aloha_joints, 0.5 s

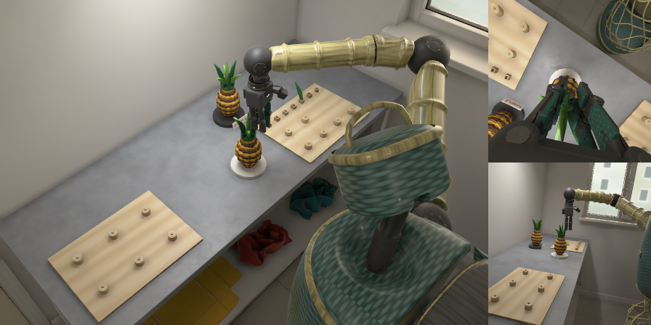R joints 123 54 67 112 -69 -90 -146, 657 -264 1006, -6 -1 -100, -32 95 1, 18. Torso joints 532. Base. Camera -132 499 1997, 51 -45 -73, -66 -75 -1
[2.140, 0.951, 1.176, 1.951, -1.203, -1.573, -2.544, 0.16, 0.532, 0.000, 0.000, 0.000]

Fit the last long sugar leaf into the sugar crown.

[2.203, 0.951, 1.196, 1.898, -1.148, -1.630, -2.376, 0.16, 0.532, 0.000, 0.000, 0.000]
